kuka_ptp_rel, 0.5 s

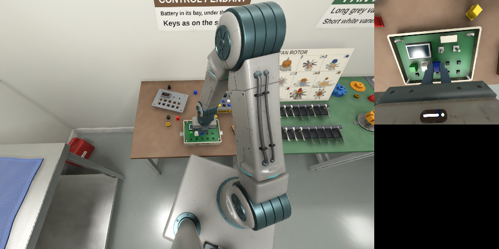R joints -37 38 0 133 -2 8 18, 342 213 53, 0 0 -100, 37 -93 0, 15. Torso joints 572. Base. Camera -16 172 785, 45 16 -88, 33 -94 0

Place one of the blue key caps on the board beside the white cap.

PTP_REL {A1 -0.10, A2 1.42, A3 -0.08, A4 -0.35, A5 0.01, A6 -1.06, A7 0.03}
GRIP(11.3)
